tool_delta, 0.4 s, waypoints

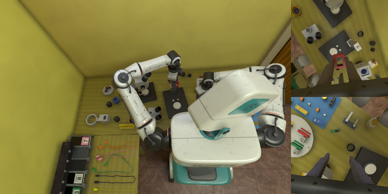R 231 1122 539, 0 100 0, -91 0 -41, 68. L 43 965 581, 4 100 0, 30 -1 95, 35. Base. Camera 1240, -14 88 45, 99 16 0

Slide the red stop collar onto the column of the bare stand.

R501499500500500501500 L529560468501504454466 B500500500
